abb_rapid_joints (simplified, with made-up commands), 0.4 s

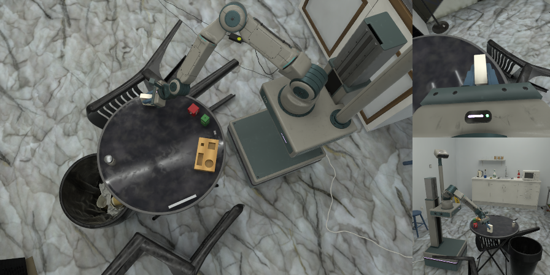R joints 57 65 48 102 38 -38 111, 680 -277 777, 68 -34 -65, -45 -89 0, 22. Torso joints 462. Base. Camera 647 394 2058, -12 -29 -95, -93 36 1
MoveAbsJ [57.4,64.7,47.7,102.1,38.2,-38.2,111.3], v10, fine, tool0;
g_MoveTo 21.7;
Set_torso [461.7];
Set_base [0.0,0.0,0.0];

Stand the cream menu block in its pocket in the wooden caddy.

MoveAbsJ [61.9,63.1,51.3,111.6,27.2,-31.2,109.1], v200, fine, tool0;
g_MoveTo 0.0;
Set_base [0.2,0.0,0.0];
